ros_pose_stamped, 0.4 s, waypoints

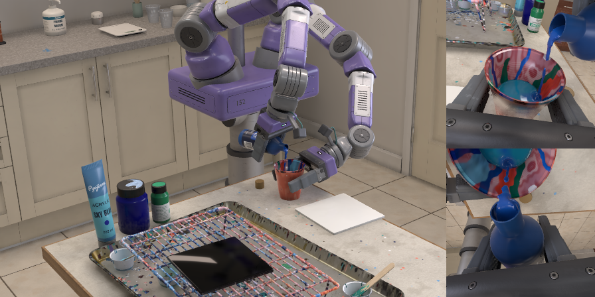R 418 -235 98, -39 -6 -92, 16 -99 0, 50. L 499 -236 49, -17 -95 -26, -98 17 0, 74. Camera 1818 -1295 819, -77 51 -37, 57 82 -4
right_pose: {position: {x: 0.4181, y: -0.2354, z: 0.0978}, orientation: {x: 0.977, y: 0.077, z: -0.199, w: 0.015}}
right_gripper: {position: 0.0497}
left_pose: {position: {x: 0.4995, y: -0.2362, z: 0.0485}, orientation: {x: 0.509, y: -0.608, z: 0.392, w: 0.466}}
left_gripper: {position: 0.0738}

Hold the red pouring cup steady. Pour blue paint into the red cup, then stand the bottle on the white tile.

right_pose: {position: {x: 0.4183, y: -0.2345, z: 0.0974}, orientation: {x: 0.977, y: 0.077, z: -0.199, w: 0.015}}
right_gripper: {position: 0.0462}
left_pose: {position: {x: 0.5000, y: -0.2361, z: 0.0490}, orientation: {x: 0.507, y: -0.612, z: 0.390, w: 0.465}}
left_gripper: {position: 0.0730}
